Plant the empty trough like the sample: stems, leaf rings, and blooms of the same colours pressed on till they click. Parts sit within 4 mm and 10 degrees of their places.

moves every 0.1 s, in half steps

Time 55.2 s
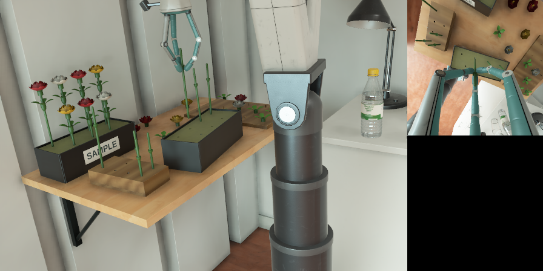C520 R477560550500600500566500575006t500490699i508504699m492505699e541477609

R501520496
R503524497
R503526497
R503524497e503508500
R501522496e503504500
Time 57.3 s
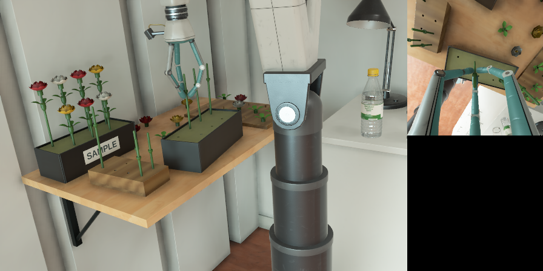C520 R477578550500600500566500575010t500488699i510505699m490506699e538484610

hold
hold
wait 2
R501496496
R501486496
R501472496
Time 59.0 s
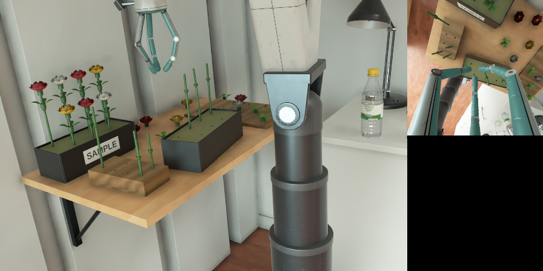C520 R459557541500600500566500575020t500483699i514508699m486508699e523473604

R368506421e370494436
R368512421e377502432
R370514422e384510427
R373518425e391516423
R378522428e401522424
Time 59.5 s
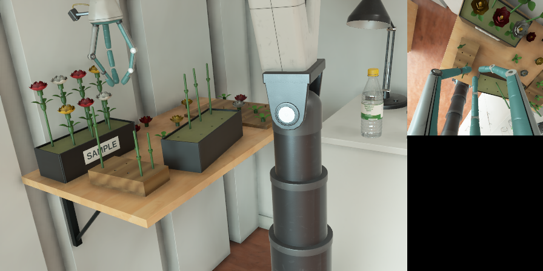C520 R433560527501600500566499575020t500483699i514508699m486508699e497473589

R390524433e412522424
R415526447
R441522463
R470516479
R487508490
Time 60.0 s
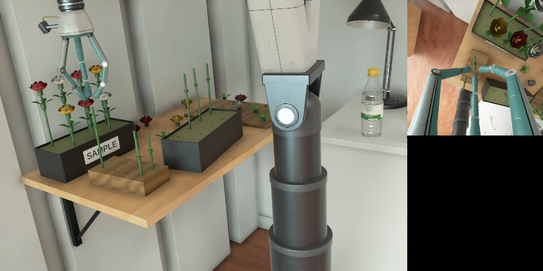C520 R419565519500600500566500575020t500483699i514508699m486508699e484476578

hold
R500498497499500501500
hold
hold
R503506497
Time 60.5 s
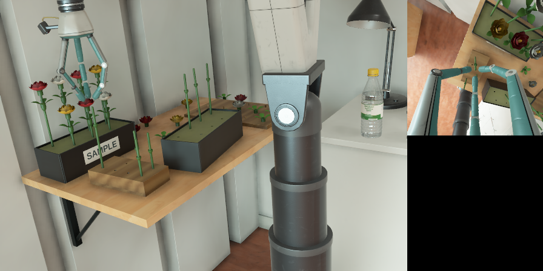C520 R419565519500600499566501575020t500483699i514508699m486508699e484477578

R506518497
R506540497
R504560498
R503576497
R500584497
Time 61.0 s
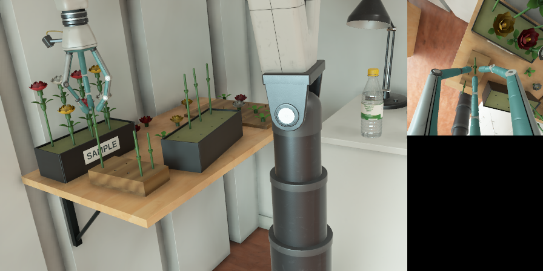C520 R419574519500600499566501575020t500483699i514508699m486508699e483481578

R498576496
R500562497
R501546496
R501534496
R501520496
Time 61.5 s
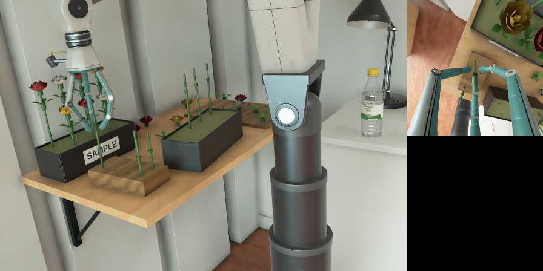C520 R419586519500600499566501575020t500483699i514508699m486508699e482488577

hold
R500502497
Rt500502500i498499500m502499500
Rt500504500i496498500m504498500
Rt500504500
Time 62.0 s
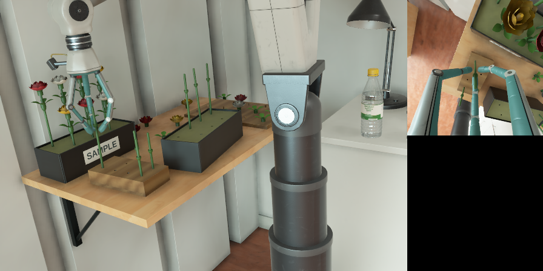C520 R419587519500600499566501575014t500486699i512507699m488507699e482488577

Rt500504500i496498500m504498500
Rt500501500i499499500m501500500
Rt500501500i499499500m501500500
Ri499499500m501500500
Rt500501500m501499500
Rt500501500
Ri499499500
Ri500500501
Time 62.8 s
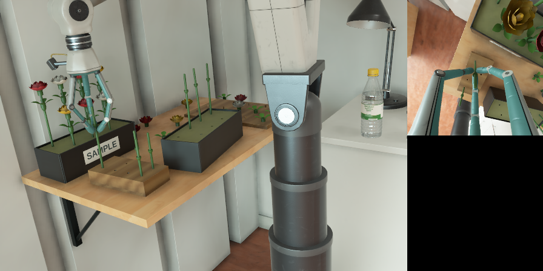C520 R419587519500600499566501575007t500490699i508505699m491505699e482488577

Rt500501500i499499500m501499500
Ri500501500m500500501
hold
Ri501500500
hold
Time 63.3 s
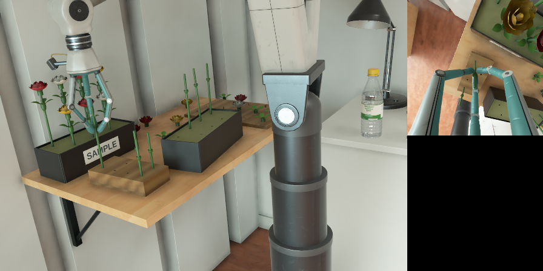C520 R419587519500600499566501575007t500491699i509505700m491505700e482488577

hold
R503488497
R503476497
R500454497
R501436499
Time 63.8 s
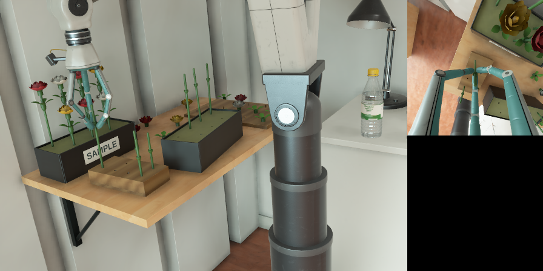C520 R419583519499600499566501575007t500491699i509504700m491505700e482487577

R504426498e509460505
R510424498e511454505
R527428507e523458519
R548434513e537464533
R578436525e558460550
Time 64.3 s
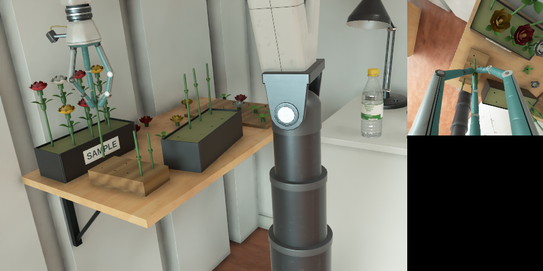C520 R423569520499600499566501575007t500491699i509504700m491505700e486479580

R603436535501500499500e575458561
R622438540e591462570
R631440543
R632444541
R628450540
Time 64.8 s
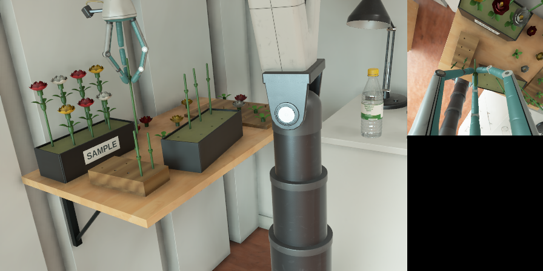C520 R447558528499600500566501575007t500491699i509504700m491505700e503471593

R615458536
R598466531
R580476524
R563482519
R551490513
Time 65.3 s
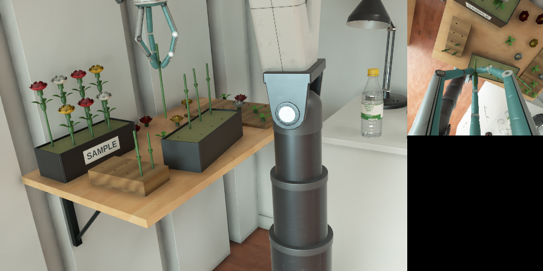C520 R464552534499600500566501575007t500491699i509504700m491505700e519470601

R540494511
R530500506
R521506504e524504509
R513510501e517500505
R507514498e510504504
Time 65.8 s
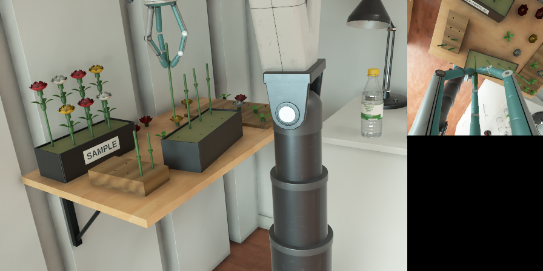C520 R469553536500600500566500575007t500491699i509504700m491505700e524470603

R503514497
R503514497
R501514496
R501514496
R501514496
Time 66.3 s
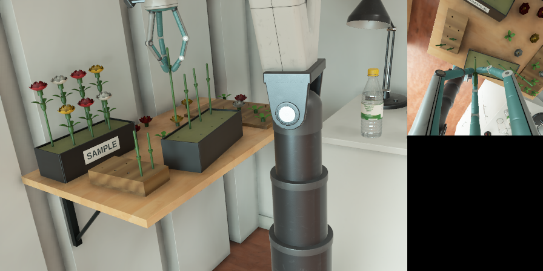C520 R469556536500600500566500575007t500491699i509504700m491505700e524471604

R501514496
R500512497
R500510497
R500506497
hold
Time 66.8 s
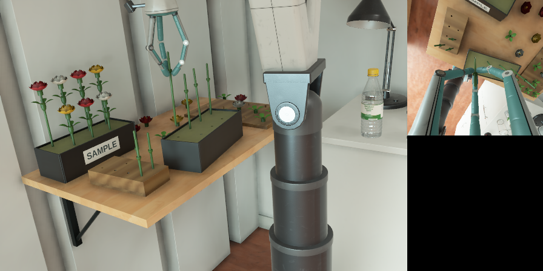C520 R469559536500600500566500575007t500491699i509504700m491505700e524472604

R503500497
hold
hold
hold
hold
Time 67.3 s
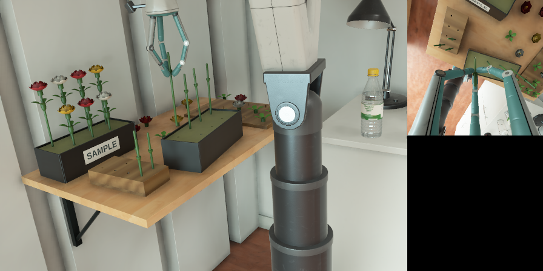C520 R469559536500600500566500575007t500491699i509504700m491505700e524472604

R501502496
R501506496
R501514496
R501520496
R501526496
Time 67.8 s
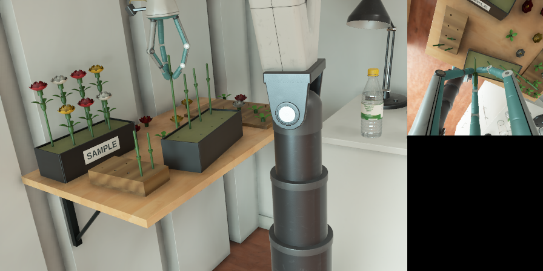C520 R469562536500600500566500575007t500491699i509504700m491505700e523473604

R501526496
R501524496
R501522496
R501522496
R501522496
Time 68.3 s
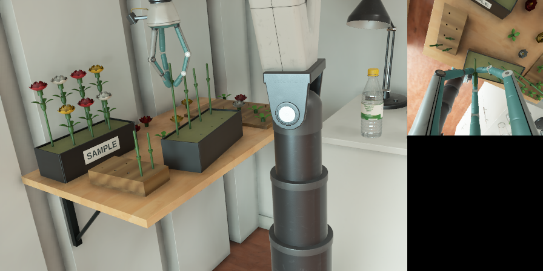C520 R469567536500600500566500575007t500491699i509504700m491505700e522476604

R501522496
R500526497
R500532497
R500540497e499516501
R500542497
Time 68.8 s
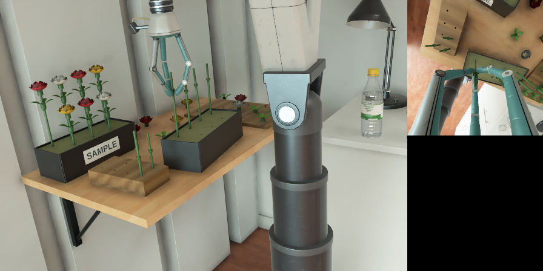C520 R469573536500600500566500575007t500491699i509504700m491505700e521479604

R500538497501500501500
R500528497
R501520499
hold
hold
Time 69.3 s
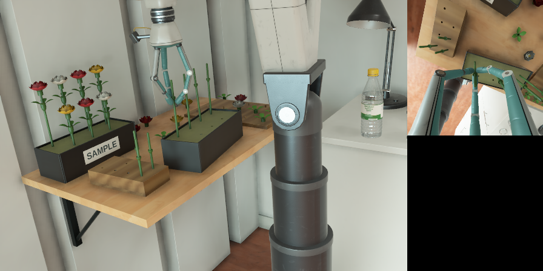C520 R469578536500600500566500575007t500491699i509504700m491505700e520481604

hold
hold
Rt500497500i502502500m498501499
Rt500493500i505504500m495503499
Rm495503500
